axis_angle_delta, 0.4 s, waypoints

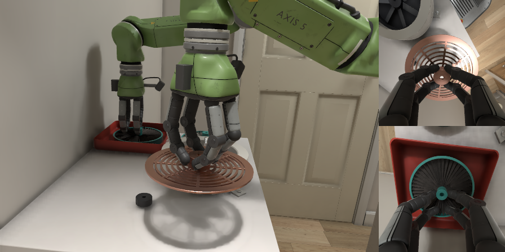R 638 -223 41, 0 0 -100, 0 100 0, 18, tips 19 -17 147, 18 17 147, -18 13 145, -18 -13 145. L 478 181 129, 0 0 -100, -71 71 0, 8, tips 19 11 145, 18 -13 144, -18 -11 144, -18 11 144. Base. Camera 515 586 298, -5 -96 -29, -100 3 5

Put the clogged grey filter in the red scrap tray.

right position: 0.0 0.0 0.0; gripper: 3.0; thumb: 0.0 -0.7 0.0; index: 0.0 0.8 0.0; middle: 0.0 0.9 0.1; ring: 0.0 -0.9 0.1
left position: 0.0 0.0 0.0; gripper: 0.0; thumb: -0.1 -0.9 -0.4; index: 0.3 1.3 -0.6; middle: 0.3 1.1 -0.5; ring: 0.3 -1.3 -0.6
base: 0.0 0.0 0.0
